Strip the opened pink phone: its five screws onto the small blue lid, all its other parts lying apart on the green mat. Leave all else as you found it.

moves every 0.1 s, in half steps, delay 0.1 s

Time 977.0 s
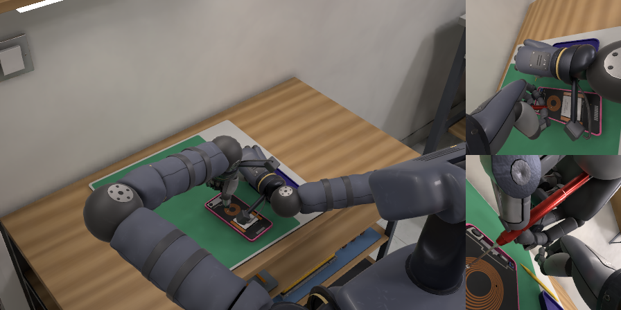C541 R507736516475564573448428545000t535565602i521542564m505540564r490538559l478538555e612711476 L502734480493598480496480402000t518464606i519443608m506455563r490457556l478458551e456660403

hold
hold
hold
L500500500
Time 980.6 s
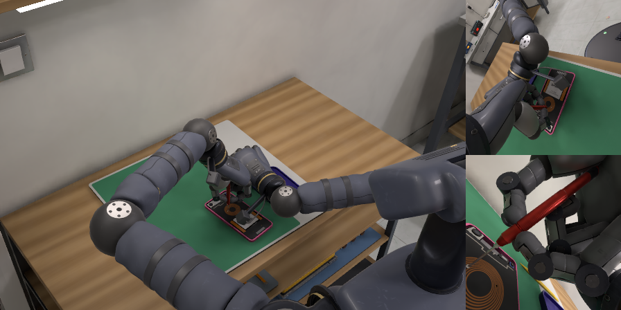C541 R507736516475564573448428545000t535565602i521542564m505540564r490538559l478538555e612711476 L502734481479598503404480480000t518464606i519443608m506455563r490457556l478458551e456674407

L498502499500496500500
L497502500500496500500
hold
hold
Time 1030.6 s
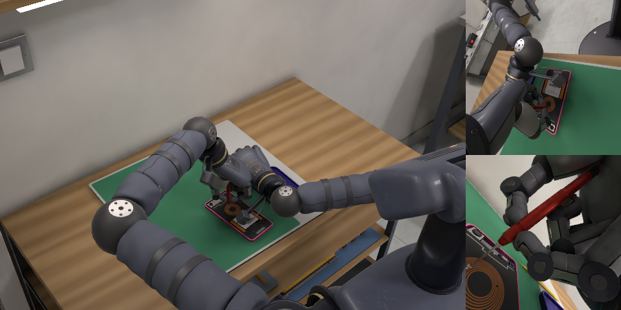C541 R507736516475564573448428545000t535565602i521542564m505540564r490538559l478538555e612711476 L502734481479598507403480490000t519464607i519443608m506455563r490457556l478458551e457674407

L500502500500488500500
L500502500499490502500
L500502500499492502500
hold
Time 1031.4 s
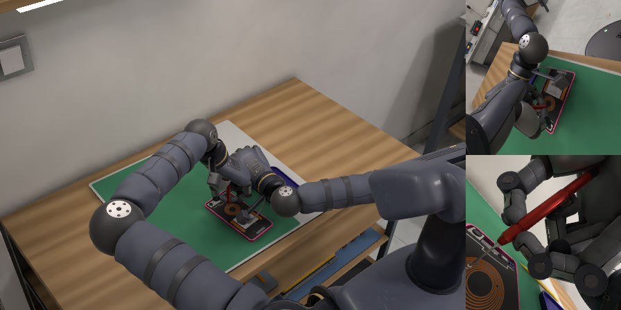C541 R507736516475564573448428545000t535565602i521542564m505540564r490538559l478538555e612711476 L502734481478597504404479479000t519464607i519443608m506455563r490457556l478458551e456673406

L500504500500492500500
L498504499500486500500t500492496
L498506499500480500500e497490495
L497506500500474500500
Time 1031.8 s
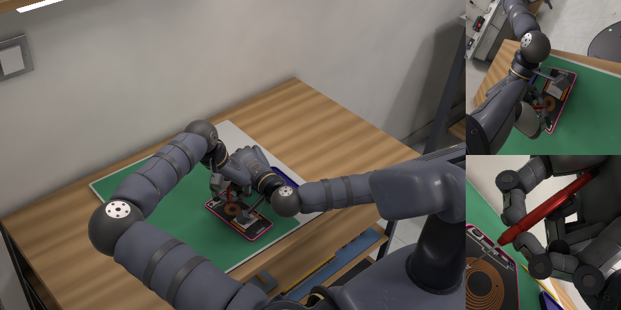C541 R507736516475564573448428545000t535565602i521542564m505540564r490538559l478538555e612711476 L502734481478597503406479473000t518464607i519443608m506455563r490457556l478458551e455673406

L497506500500470500500
L497506500500470500500
L497504500500470500500
L497504500500468500500
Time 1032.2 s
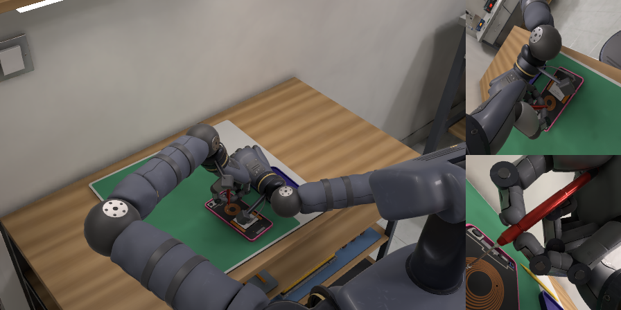C541 R507736516475564573448428545000t535565602i521542564m505540564r490538559l478538555e612711476 L502734481478597499413480454000t518464607i519443608m506455563r490457556l478458551e454670404

L498506499502468501500e499480494
L498506499502470501500
L498506499500470500500
L497506500498468499500
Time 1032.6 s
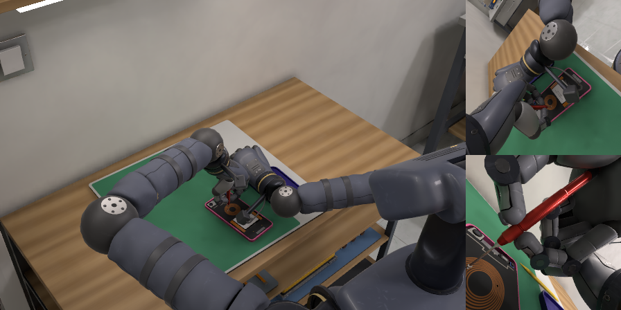C541 R507736516475564573448428545000t535565602i521542564m505540564r490538559l478538555e612711476 L502734480478597494426480435000t518464607i519443608m506455563r490457556l478458551e454667402

L497506500500468500500
L500504500499468502500
L498504499499468502500
L497506500500470500500
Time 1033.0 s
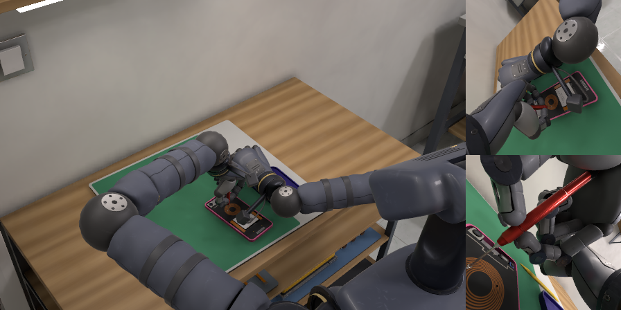C541 R507736516475564573448428545000t535565602i521542564m505540564r490538559l478538555e612711476 L502734480481597489444480420000t518464607i519443608m506455563r490457556l478458551e454664402

L498506499500470500500e506484502
L498504499500468500500
L500506500499468502500
L500506500499468502500
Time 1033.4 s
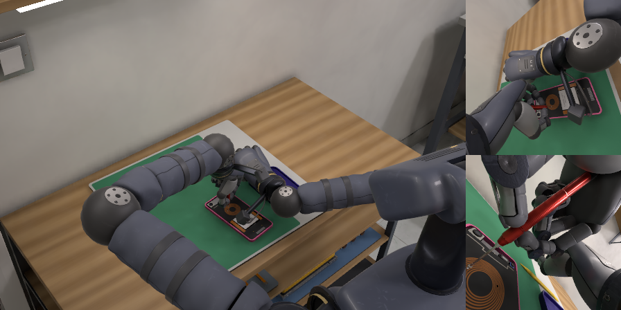C541 R507736516475564573448428545000t535565602i521542564m505540564r490538559l478538555e612711476 L502734480484598485464480409000t518464607i519443608m506455563r490457556l478458551e455661402

L498504499500468500500
L498506499500470500500
L498506499499470502500
L500504500499476502500
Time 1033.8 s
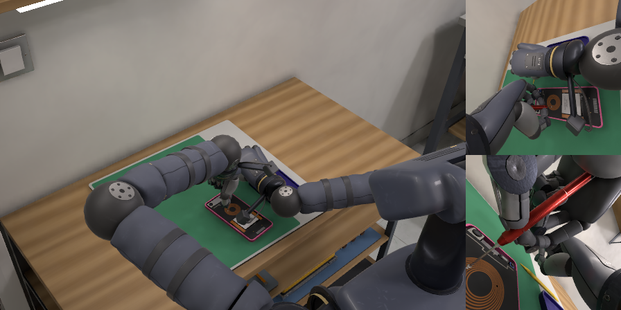C541 R507736516475564573448428545000t535565602i521542564m505540564r490538559l478538555e612711476 L502734480489598481489480403000t518464607i519443608m506455563r490457556l478458551e457659404

L500506500500484500500e508492506
L498506499500492500500
hold
hold
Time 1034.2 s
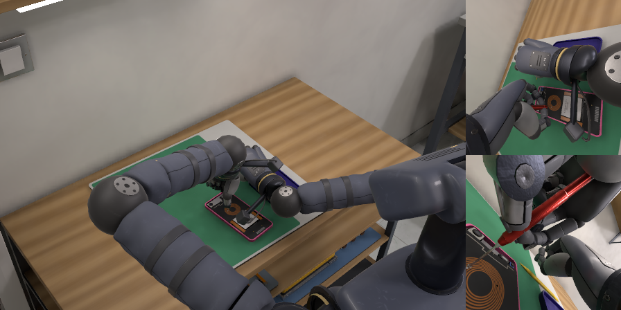C541 R507736516475564573448428545000t535565602i521542564m505540564r490538559l478538555e612711476 L502734480490598480499480402000t518464607i519443608m506455563r490457556l478458551e458657405

hold
L500506500500494500500
L500506500500490500500
L500504500499486502500
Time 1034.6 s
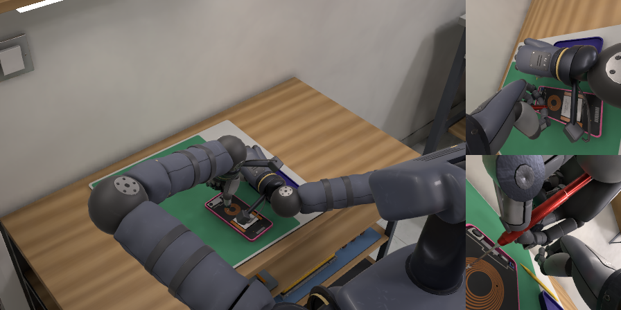C541 R507736516475564573448428545000t535565602i521542564m505540564r490538559l478538555e612711476 L502734480491598480501480402000t518464607i519443608m506455563r490457556l478458551e458657405

L500506500497480500500
L498506499498474499500
L500504497500470500500
L500506497499468502500
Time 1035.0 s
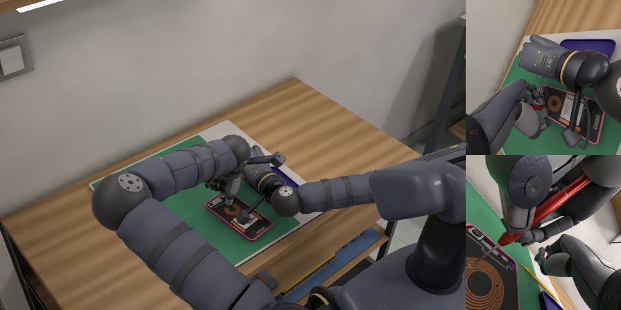C541 R507736516475564573448428545000t535565602i521542564m505540564r490538559l478538555e612711476 L502734480494597478515480403000t518464607i519443608m506455563r490457556l478458551e459657406

L500506497499468502500
L500504497500468500500e514494514
L498506499500468500500
L500506500497468500500
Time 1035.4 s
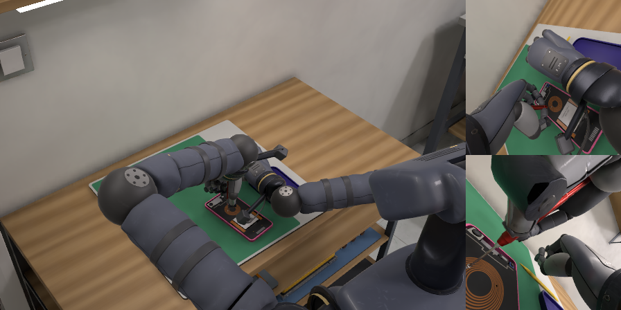C541 R507736516475564573448428545000t535565602i521542564m505540564r490538559l478538555e612711476 L502734479499598478537480409000t518464607i519443608m506455563r490457556l478458551e462655408

L501504498497468500500
L501506498500468500500
L501506498500468500500e517494514
L500504497499468502500
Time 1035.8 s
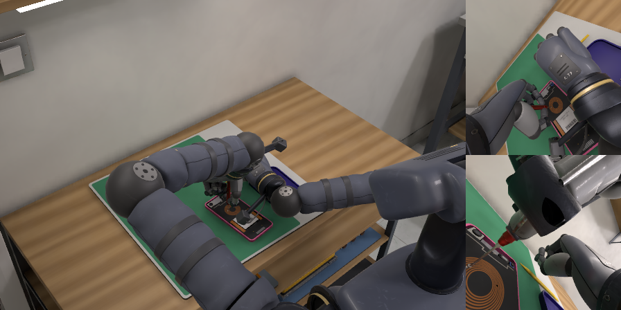C541 R507736516475564573448428545000t535565602i521542564m505540564r490538559l478538555e612711476 L502734479505598478558480421000t518464607i519443608m506455563r490457556l478458551e464655411

L501504498499468502500
L500506500498468499500
L500506497498468499500
L500504497500468500500
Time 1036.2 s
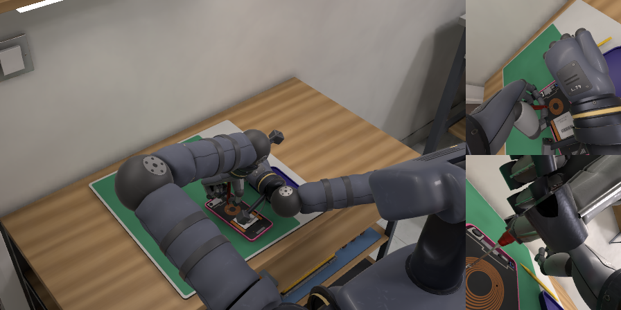C541 R507736516475564573448428545000t535565602i521542564m505540564r490538559l478538555e612711476 L503734479510597480575480437000t518464607i519443608m506455563r490457556l478458551e468654414

L501506498499468502500
L501506498497468500500
L501504498498468499500
L501506498498470499500t499492495e515498513
